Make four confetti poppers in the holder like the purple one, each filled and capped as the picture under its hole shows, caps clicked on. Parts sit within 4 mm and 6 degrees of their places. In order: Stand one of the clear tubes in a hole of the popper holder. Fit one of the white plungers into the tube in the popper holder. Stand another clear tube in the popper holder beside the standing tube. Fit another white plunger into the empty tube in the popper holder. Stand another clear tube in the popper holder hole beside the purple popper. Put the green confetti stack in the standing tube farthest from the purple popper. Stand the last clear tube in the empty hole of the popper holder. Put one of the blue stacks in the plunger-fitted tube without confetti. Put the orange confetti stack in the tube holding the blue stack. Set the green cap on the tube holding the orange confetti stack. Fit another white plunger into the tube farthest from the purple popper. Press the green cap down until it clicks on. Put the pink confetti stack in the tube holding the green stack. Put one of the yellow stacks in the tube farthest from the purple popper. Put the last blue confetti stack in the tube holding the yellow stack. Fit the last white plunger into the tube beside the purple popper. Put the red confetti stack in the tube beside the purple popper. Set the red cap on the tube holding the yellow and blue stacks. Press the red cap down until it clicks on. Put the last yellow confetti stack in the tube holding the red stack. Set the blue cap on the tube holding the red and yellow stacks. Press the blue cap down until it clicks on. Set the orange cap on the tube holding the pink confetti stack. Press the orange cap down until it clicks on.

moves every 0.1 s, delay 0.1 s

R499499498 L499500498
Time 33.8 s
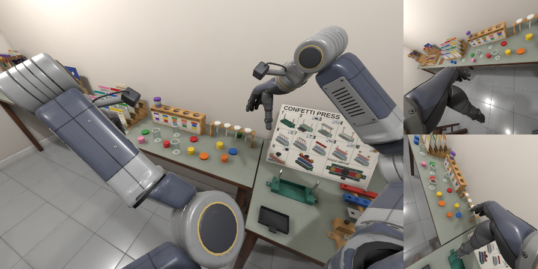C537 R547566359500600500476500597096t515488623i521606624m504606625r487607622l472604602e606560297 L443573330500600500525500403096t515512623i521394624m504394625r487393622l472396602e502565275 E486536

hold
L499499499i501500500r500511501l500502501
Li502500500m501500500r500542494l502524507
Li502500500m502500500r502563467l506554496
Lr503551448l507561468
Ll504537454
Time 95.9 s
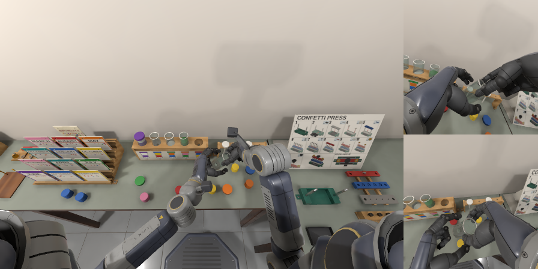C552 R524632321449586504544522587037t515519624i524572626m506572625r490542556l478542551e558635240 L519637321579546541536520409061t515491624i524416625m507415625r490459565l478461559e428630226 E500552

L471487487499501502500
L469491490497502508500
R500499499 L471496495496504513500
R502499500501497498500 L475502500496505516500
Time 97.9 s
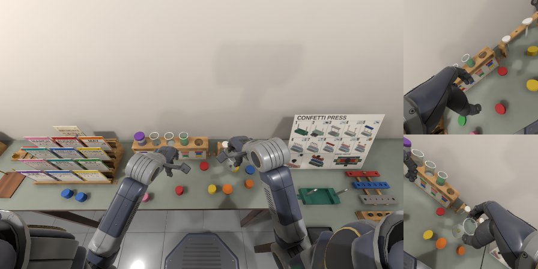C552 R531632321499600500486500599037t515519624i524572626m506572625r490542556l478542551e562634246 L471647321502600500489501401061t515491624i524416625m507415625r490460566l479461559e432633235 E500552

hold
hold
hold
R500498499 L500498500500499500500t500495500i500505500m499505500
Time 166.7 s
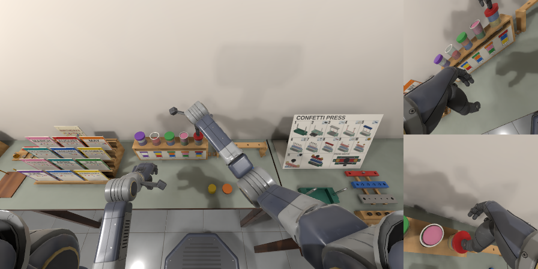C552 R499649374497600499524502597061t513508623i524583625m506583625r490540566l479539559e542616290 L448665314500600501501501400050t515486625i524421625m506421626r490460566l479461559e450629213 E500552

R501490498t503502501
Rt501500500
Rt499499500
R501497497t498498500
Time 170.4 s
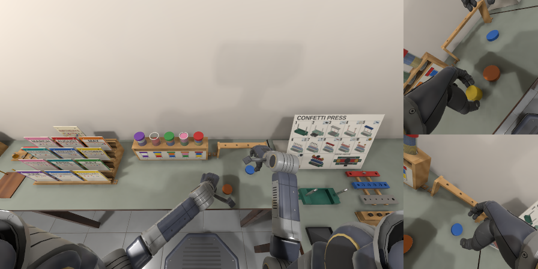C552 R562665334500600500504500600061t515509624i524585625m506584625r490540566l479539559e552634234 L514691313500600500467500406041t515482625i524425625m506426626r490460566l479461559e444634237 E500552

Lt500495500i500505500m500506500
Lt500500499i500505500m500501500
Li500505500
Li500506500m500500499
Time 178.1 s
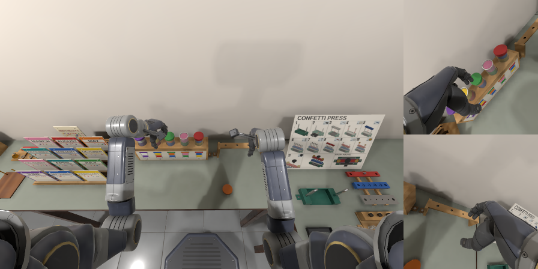C552 R555643341500600500533500594060t515509625i523584625m506584625r490540566l478539560e557634251 L458641348500600500469500405061t515491625i524415626m507415626r490460566l479461560e445632259 E500552

R530496494500518500500 L545518478500507500500
R530504494500518500500 L545519478500507500500
R529509495500518500500 L544519478500507499500
R528512495500518499500 L544518479500507499500
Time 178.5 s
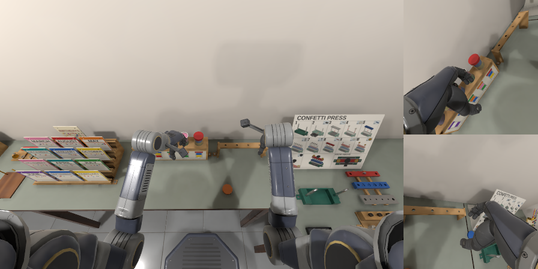C552 R568640340500600500558500581061t515509624i523584625m506585625r490540566l478539560e557633254 L478649338499600500459500409061t515491625i524415626m507415626r490460566l479461560e447634250 E500552

R527512495500519499500 L544518479500507500500
R526512495500519500500 L544519478500507500500
R526512495500518500500 L545519478500507499500
R526513495500518500500 L545518478500507499500
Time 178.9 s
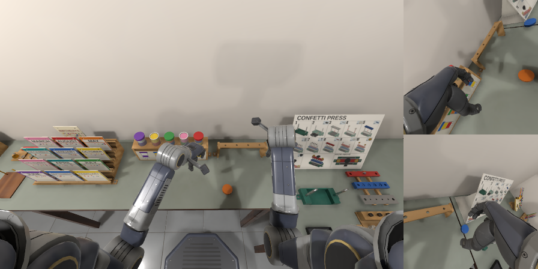C552 R580645338500600500579500561061t515509624i523584625m506585625r490540566l478539560e557633253 L497658329499600500450500414061t515491625i524415626m507415626r490460566l479461560e447634245 E500552

R525514496500518500500 L544518478501507500500
R525515496500518499500 L543519479501507500500
R524516496500518499500 L542522480500506499500
R522519496500518500500 L539526481500506499500
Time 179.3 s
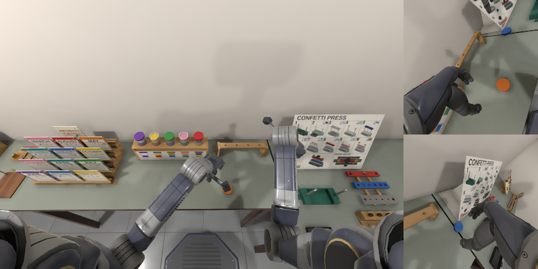C552 R591652336500600500593500537061t515509624i523584625m506585625r490540566l478539560e557633255 L517666320499600501441500420061t515491625i524415626m507415626r490460566l479461560e447634246 E500552

R520523496500518500500 L532529484500505500500
R518525496501519499500 L523529488500504500500
R515528496501519499500 L511522493500503499500
R511531497500518500500 L503513497
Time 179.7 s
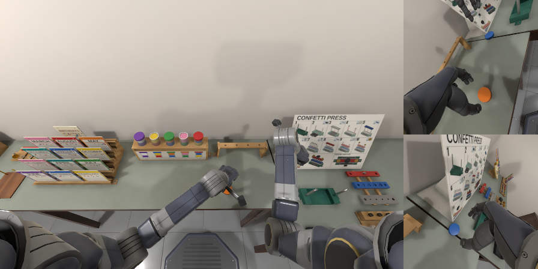C552 R601662335500600500600500509061t515509624i523584625m506585625r490540566l478539560e558632257 L532679313499600500435500424061t515491625i524415626m507415626r490460566l479461560e449634250 E500552

R508534498500517500500 L500506499
R505534499500516500500
R502527498500513500500 L499499499
R500518499501509500500
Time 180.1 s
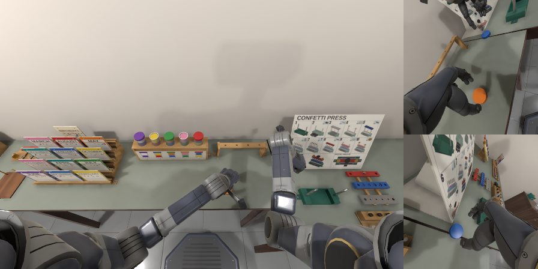C552 R605677334500600500599500483061t515509624i523584625m506585625r490540566l478539560e559631262 L533683312500600500434500425061t515491625i524415626m507415626r490460566l479461560e449634250 E500552

R499509499
R499502499500501500500
hold
R499499499
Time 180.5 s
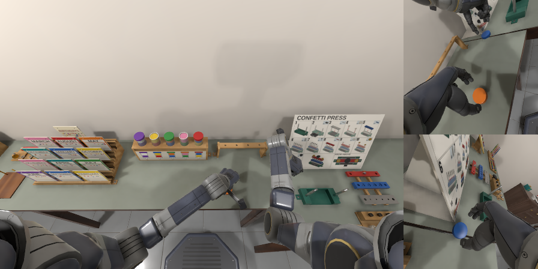C552 R605683334500600500597500475061t515509624i523584625m506585625r490540566l478539560e559630264 L533683312500600500434500425061t515491625i524415626m507415626r490460566l479461560e449634250 E500552

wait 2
L499502500
L499506501
L499514501
L498524501
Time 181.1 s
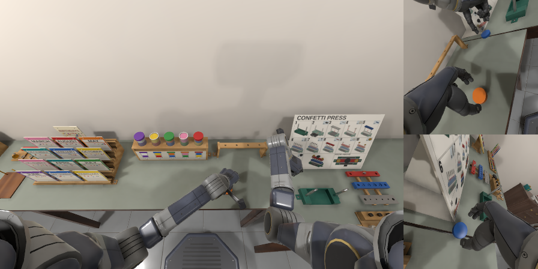C552 R605683334500600500597500475061t515509624i523584625m506585625r490540566l478539560e559630264 L533684313500600500434500425061t515491625i524415626m507415626r490460566l479461560e449634250 E500552

L499525501t500496500i500505500m500505500
L499518500
L499509499i500505500m500505500
Lt500496500i500505500m500505500
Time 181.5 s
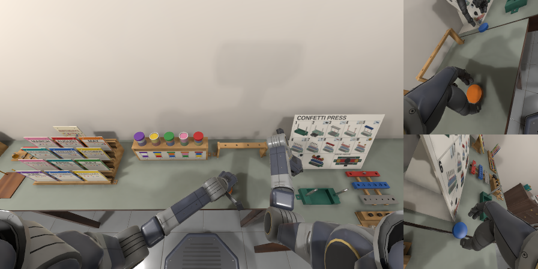C552 R605683334500600500597500475061t515509624i523584625m506585625r490540566l478539560e559630264 L532693313500600500434500425055t515488625i524419626m507418626r490460566l479461560e450634251 E500552

Li500505500m500506500
Lt499496500i500505500m500506500
Lt499496500i500506500m500506500
Lt499500500i500502500m500501500
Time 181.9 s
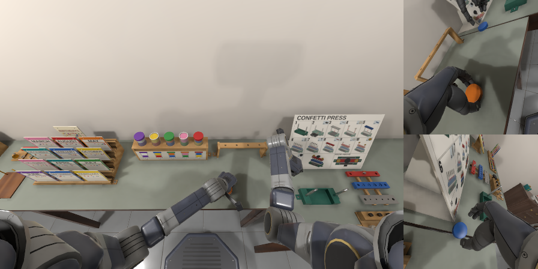C552 R605683334500600500597500475061t515509624i523584625m506585625r490540566l478539560e559630264 L532694313500600500434500425046t515486625i524424626m507425626r490460566l479461560e450634251 E500552

Lt500495499i500502499m500503499l500500499
L499498499t501489498i499504499m499505498r500500497l500500497
L499495499t501484498i499507499m499507498l501500497
L498485500t501485498r500500497
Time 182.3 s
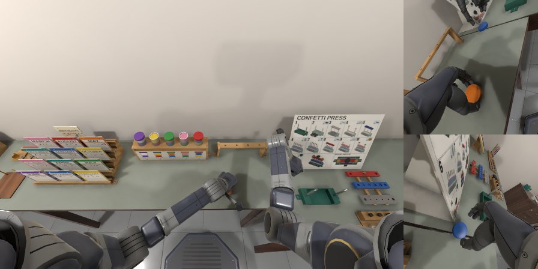C552 R605683334500600500597500475061t515509624i523584625m506585625r490540566l478539560e559630264 L532694313500600500434500425044t515485624i524426625m506426625r490460565l478461559e450634251 E500552

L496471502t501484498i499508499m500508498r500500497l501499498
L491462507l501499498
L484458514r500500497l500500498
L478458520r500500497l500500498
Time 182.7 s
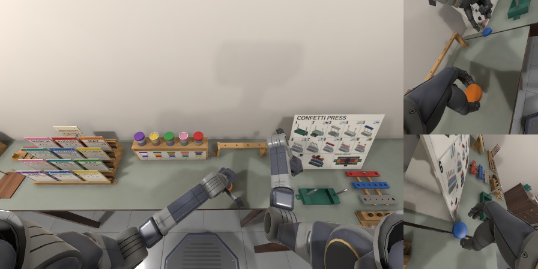C552 R605683334500600500597500475061t515509624i523584625m506585625r490540566l478539560e559630264 L531683315500600500434500425043t515484624i523426626m506427625r490460561l479460555e449634250 E500552

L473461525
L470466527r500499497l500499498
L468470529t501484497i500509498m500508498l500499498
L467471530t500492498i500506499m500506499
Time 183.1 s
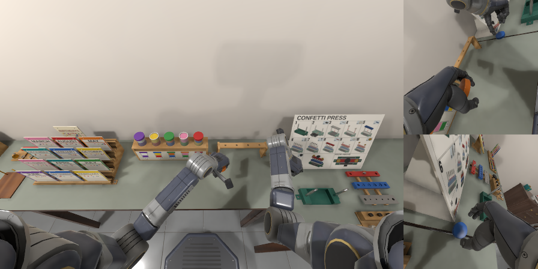C552 R605683334500600500597500475061t515509624i523584625m506585625r490540566l478539560e559630264 L519666326500600500434500425024t516472623i523433625m506433624r490460558l479460553e449634252 E500552

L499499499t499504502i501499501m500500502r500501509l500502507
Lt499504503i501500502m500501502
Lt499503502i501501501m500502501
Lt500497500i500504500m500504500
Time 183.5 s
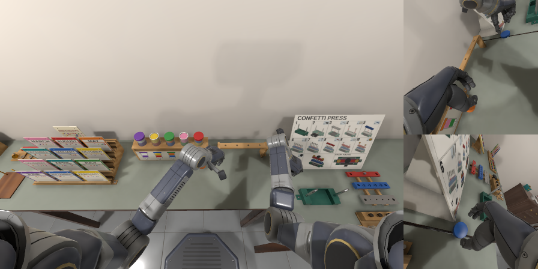C552 R605683334500600500597500475061t515509624i523584625m506585625r490540566l478539560e559630263 L516663329500600500433500425021t515471624i524435625m506435625r491460564l479461558e449633253 E500552

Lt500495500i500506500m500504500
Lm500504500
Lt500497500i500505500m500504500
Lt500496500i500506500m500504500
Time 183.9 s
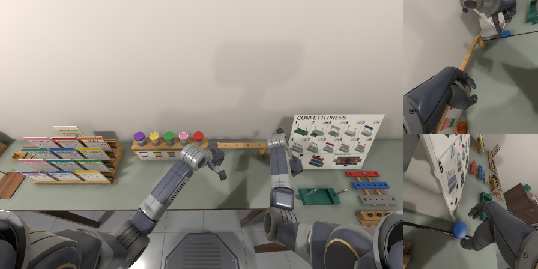C552 R605683334500600500597500475061t515509624i523584625m506585625r490540566l478539560e559630264 L516663329500600500434500425012t515467624i524440626m506440625r491460566l478461559e449633254 E500552

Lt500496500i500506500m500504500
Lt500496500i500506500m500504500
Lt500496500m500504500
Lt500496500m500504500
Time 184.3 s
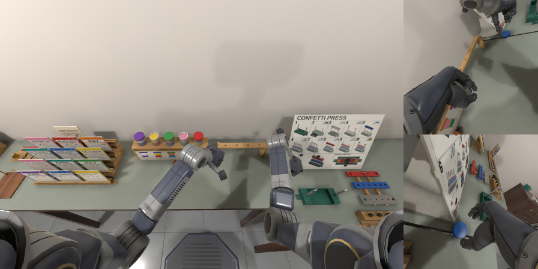C552 R605683334500600500597500475061t515509624i523584625m506585625r490540566l478539560e559630264 L516663329500600500434500425002t515463624i524447626m506445625r491460566l478461559e449633254 E500552

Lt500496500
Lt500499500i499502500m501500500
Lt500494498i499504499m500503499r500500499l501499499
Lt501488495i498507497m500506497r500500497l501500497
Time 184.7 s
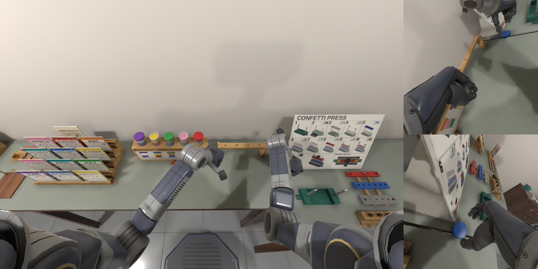C552 R605683334500600500597500475061t515509624i523584625m506585625r490540566l478539560e559630264 L516663329500600500434500425000t515460625i524449626m506449625r491460566l478461559e449633254 E500552

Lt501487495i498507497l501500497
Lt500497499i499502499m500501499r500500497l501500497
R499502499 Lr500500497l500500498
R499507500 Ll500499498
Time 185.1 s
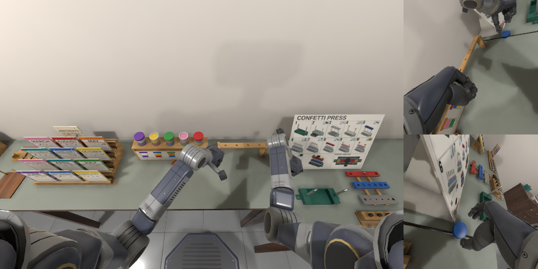C552 R605683334500600500597500475061t515509624i523584625m506585625r490540566l478539560e559630264 L516663329500600500434500425000t515458624i524450625m507450625r491460563l479461556e449633254 E500552

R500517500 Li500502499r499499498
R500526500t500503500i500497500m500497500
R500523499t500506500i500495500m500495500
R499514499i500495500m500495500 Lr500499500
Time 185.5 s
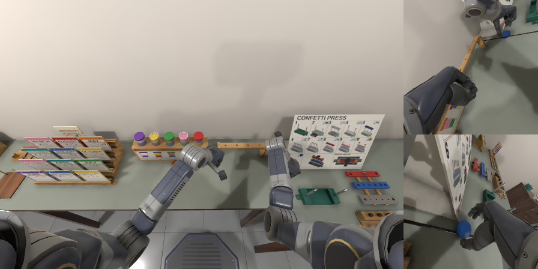C552 R605690334500600500597500475060t515509624i523584625m506584625r490540566l478539560e559630265 L516663329500600500434500425000t515458624i524450625m507449625r490460560l479460554e449633254 E500552

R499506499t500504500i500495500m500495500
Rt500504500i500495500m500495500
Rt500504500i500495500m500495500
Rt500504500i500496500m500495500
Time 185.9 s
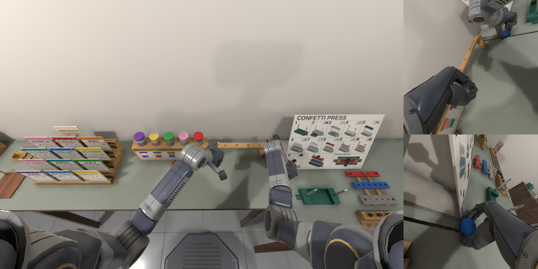C552 R605694334500600500597500475047t515515625i523577625m506578625r490540566l478539560e559630265 L516663329500600500434500425000t515458624i524450625m507449625r490459560l479460554e449633254 E500552

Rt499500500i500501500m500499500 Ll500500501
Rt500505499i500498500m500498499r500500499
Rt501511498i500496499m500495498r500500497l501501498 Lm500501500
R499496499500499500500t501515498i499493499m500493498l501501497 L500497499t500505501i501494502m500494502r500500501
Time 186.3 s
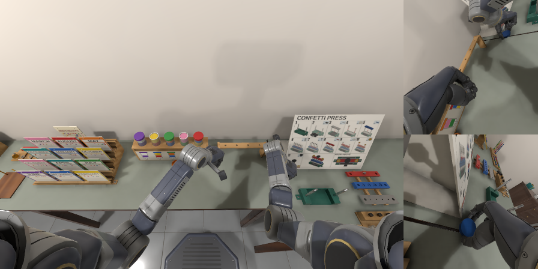C552 R605694334500600500597500475045t515516625i524576625m506576626r490540566l478539560e559630265 L516663329500600500434500425000t515458624i524450625m507449625r490459561l479460555e449633254 E500552

R499491499500498500500r500500497 L499493499500499500500t500522502i502478503m501476503r500500502l500500502
R499479499500496500500t501514498i499493499m500492498r500500497l501500498 L492484497500496500500t500537501i502464501m501466501r500499503
R498465500500492500500r500500497l501500498 L483476494500492500500t500534500i499470499m499467499r500500503
R491455501500488500500r500500497l500500498 L469478490500489500500i498478497m499480498l500500502
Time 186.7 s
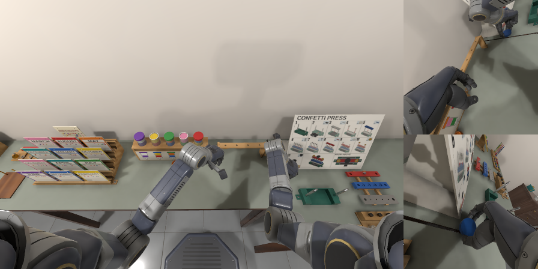C552 R605690334500600500598500478043t515518624i523575625m506575625r490540562l479540556e559631263 L515659329500600500436500423033t515477626i526430628m507428627r490459563l478460557e449633254 E500552

R482451501500486500500r500500497l500500498 L456486487500487500500i498490498
R471454503500485500500 L449494485500485500500r500501501
R462461505500484500500r500501498l500501498 L447500485500484500500r500501501
R455470508500484500500 L447503486500484500500r500501501l501501501
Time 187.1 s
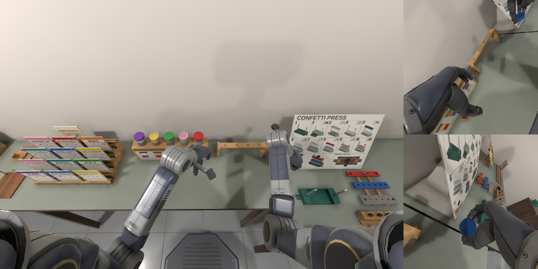C552 R598670336500600500600500498042t515518624i524575625m506575625r491540559l479540554e557632259 L497653324501600500452501412075t515498625i524409625m506408626r490459565l478460558e446635242 E500552

R451478509500483500500 L448504486500484500500
R449483509500482500500r499501498l500501498 L448506486499484501500r500500501
R448485508500482500500 L449508485499485501500
R448485508500482500500 L456515487500486500500
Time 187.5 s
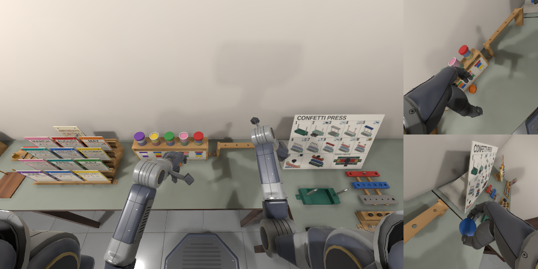C552 R577659340500600500597500524042t515518624i524575625m506575625r490541557l479541552e555632258 L474655318501600500475500403075t515499625i524408625m506408626r490460566l479461559e447633224 E500552

R449485508500482500500r500502499 L463522489500488500500
R450486508500481501500 L476521493500492501500
R451486509500481501500 L490516497500495501500
R451485509500482500500 L497510498
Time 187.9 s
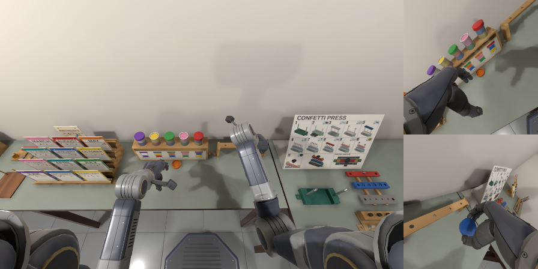C552 R554653344500600500586500551042t515518624i524575625m506575625r490543556l478542551e553632260 L459663314501600500492500400075t515499625i524408625m506408626r490460566l479461559e449629213 E500552

R452486508500482500500
R452486507500481501500 L500500499
R452486507500481501500
R452486507500482500500 L501500499
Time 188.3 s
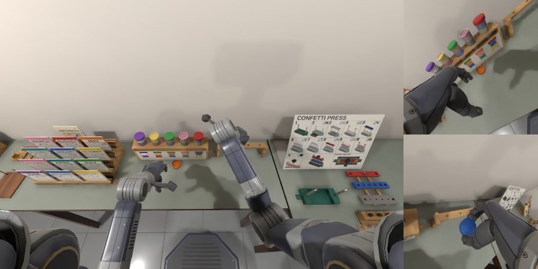C552 R532646347500600500568500573042t515518624i524575625m506575625r490543556l478541551e550630267 L457665314500600500495500400075t515499625i524408625m506408626r490460566l479461559e450629211 E500552

R451485508500481500500
R451485508500481501500
R452486508501482501500
R452485508501482500500
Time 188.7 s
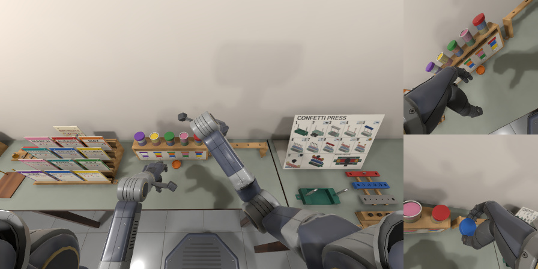C552 R511640351500600500545500589042t515518624i524575625m506575625r490543556l478541551e544625275 L458665314500600500494500400075t515499625i524408625m506408626r490460566l479461559e450629212 E500552

R450485508500481500500
R449485508500481501500
R449485507500482501500
R449484508501482501500
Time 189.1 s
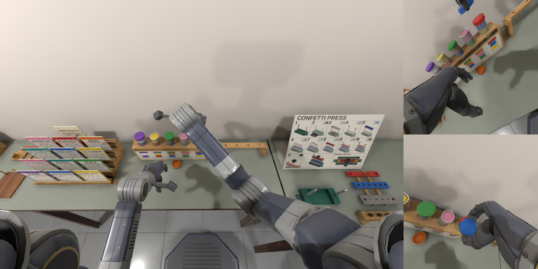C552 R488634355500600500518500598042t515518624i524575625m506575625r490543556l478541551e537619283 L458665314500600500494500400075t515499625i524408625m506408626r490460566l479461559e450629211 E500552

R449484508501482501500
R449486508500483500500
R448488508500484500500
R450499508500485501500t500514498
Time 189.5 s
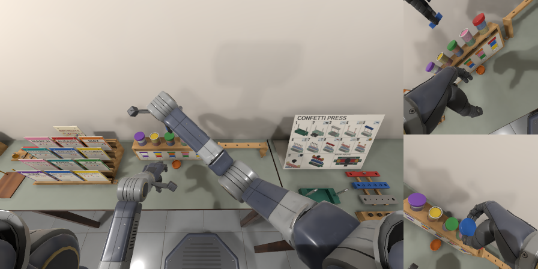C552 R465628359501600500490500600042t515518624i524575625m506575625r490543556l478541551e526608290 L458665314500600500494500400075t515499625i524408625m506408626r490460566l479461559e450629211 E500552

R454513507501486501500
R467526505501487501500
R482534503500489501500
R494529501500493501500
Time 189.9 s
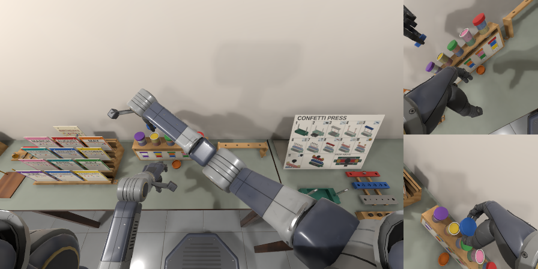C552 R446632363501600500469500595042t515517624i524575625m506574625r490543556l478541551e516598292 L458665314500600500494500400075t515499625i524408625m506408626r490460566l479461559e450629211 E500552

R500517500501497501500
R503507499501499501500
hold
R501500499
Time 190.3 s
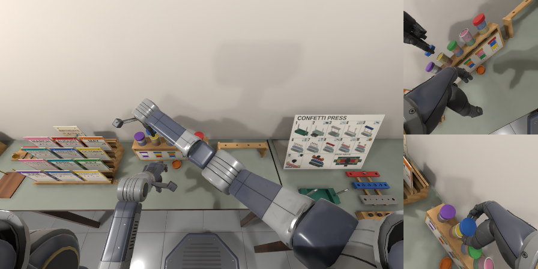C552 R443641363500600500462500593042t515517624i524575625m506574625r490543556l478541551e516599291 L458665314500600500494500400075t515499625i524408625m506408626r490460566l479461559e450629211 E500552

hold
hold
hold
hold
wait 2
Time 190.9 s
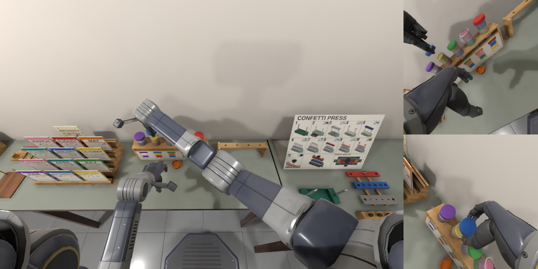C552 R443641363500600500462500593042t515517624i524575625m506574625r490543556l478541551e516599291 L458665314500600500494500400075t515499625i524408625m506408626r490460566l479461559e450629211 E500552

hold
R502503499499500501500
R503508499498500502500
R503512499498500502500
R503514498498500501500
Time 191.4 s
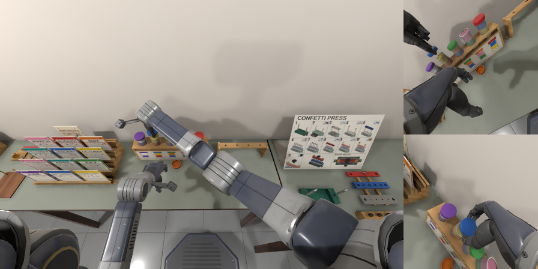C552 R444644363498600498462501593042t515517624i524575625m506574625r490543556l478541551e517600291 L458665314500600500494500400075t515499625i524408625m506408626r490460566l479461559e450629211 E500552

R502515498
R501516498
R501512499
R501507499
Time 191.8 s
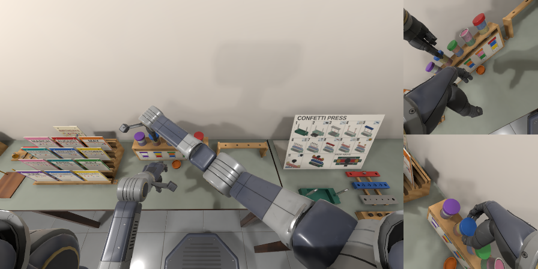C552 R444650363498600497462502592042t515517624i524575625m506574624r490543556l478541551e517601291 L458665314500600500494500400075t515499625i524408625m506408626r490460566l479461559e450629211 E500552

R502507498
R502506498499500500500
hold
hold
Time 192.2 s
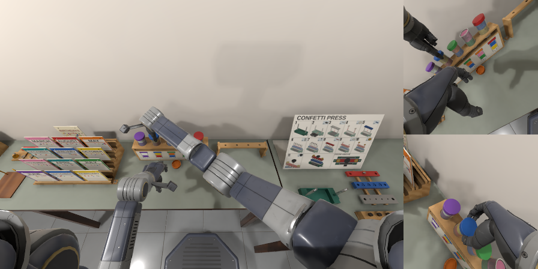C552 R444651364497600498462501592042t515517624i524574625m506573624r490543556l478541551e516601291 L458665314500600500494500400075t515499625i524408625m506408626r490460566l479461559e450629212 E500552

R502502499t501514498m500495500
R502499499t501506499i500497500m500498500
R501499499t500499500i500501500m500500499
Rt500498500i500502500m500501500
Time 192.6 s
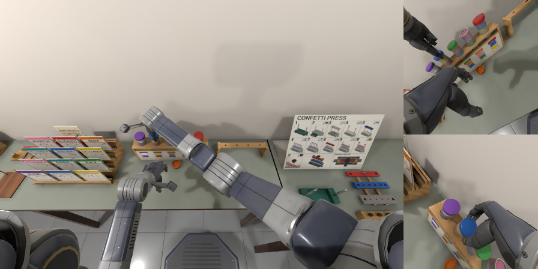C552 R444650364497600497462502592043t515516624i524575625m506574625r490543556l478541551e517601291 L458665314500600500494500400075t515499625i524408625m506408626r490460566l479461559e450629212 E500552

Rt500497500i500503500m500503500
R501496498t500497500i500504500m500504500
R502484498503500501500t500495500i500506500m500507500r500499502l500499502
R501473499506500501500i500505500m500507501r500498506l500498505
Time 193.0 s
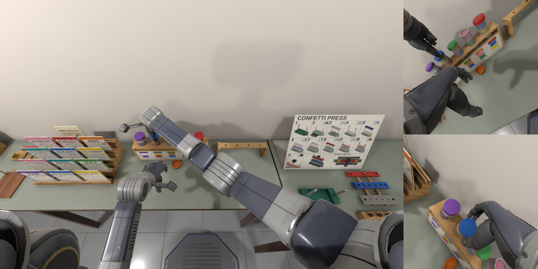C552 R444649363497600497462502592051t515513624i524579625m506577624r490543556l478541551e517601291 L458665314500600500494500400075t515499625i524408625m506408626r490460566l479461559e450629211 E500552

R499478503508500501500t500498500i500504500r500499504l500499504 L501499499
R497489509509500502500r500497504l501498503
R495500514508500502500r500498504l501499504
R493506516507500501500
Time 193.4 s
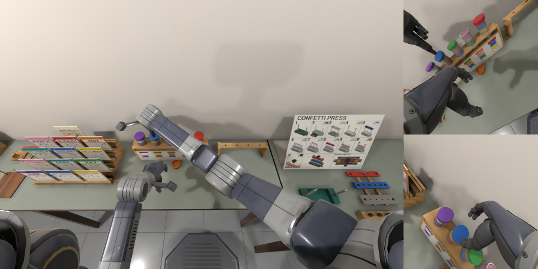C552 R442642367495599509462489592059t515510624i524583625m506583625r490540561l478539556e518603290 L458665314500600500494500400075t515499625i524408625m506408626r490460566l479461559e450629212 E500552

R495505510505500501500
Rr500500502l500500501
R502499499l500500501
Rr500501501
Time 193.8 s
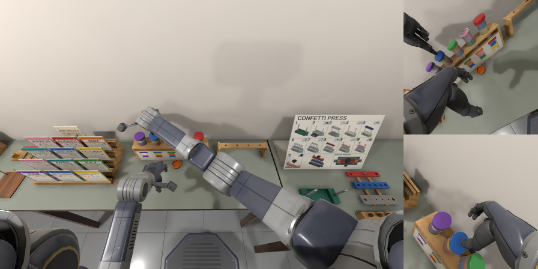C552 R441644371494599515462484591059t515510624i524583625m506583625r490539565l479539559e517601291 L458665314500600500494500400075t515499625i524408625m506408626r490460566l479461559e450629211 E500552

Rr500501501
hold
hold
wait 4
R500501500
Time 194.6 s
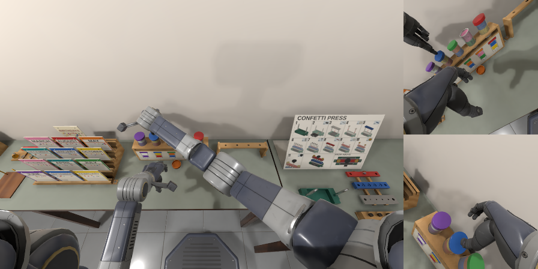C552 R441644371494599515462484591059t515510624i524583625m506583625r490540566l479539559e517601291 L458665314500600500494500400075t515499625i524408625m506408626r490460566l479461559e450629211 E500552

R499503501
R499506500
R500508499
R500506500
